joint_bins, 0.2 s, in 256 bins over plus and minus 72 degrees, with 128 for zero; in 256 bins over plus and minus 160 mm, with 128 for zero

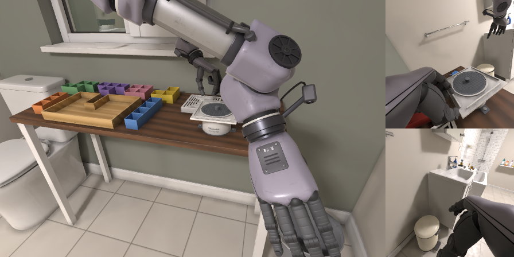R joints 38 -17 22 113 48 -52, 606 -69 133, 41 15 -90, 35 -94 0, 96, tips 15 -12 123, 26 105 124, 5 106 125, -16 106 122, -40 102 103. L joints -36 38 89 108 -17 -57, 238 403 109, 15 -33 -93, -99 -1 -16, 31, tips 15 -24 124, 23 -70 126, 5 -70 125, -11 -40 66, -27 -37 59. Torso joints 774. Base. Camera 553 -344 427, -40 76 -51, 90 44 -3

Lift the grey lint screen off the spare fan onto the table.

127 128 129 128 128 127 255 128 128 128 128 128 128 128 128 128 128 128 128 128 128 128 135 125 121 157 118 111 83 128 128 128 128 128 128 128 128 128 128 128 128 128 128 128 128 128 128 128
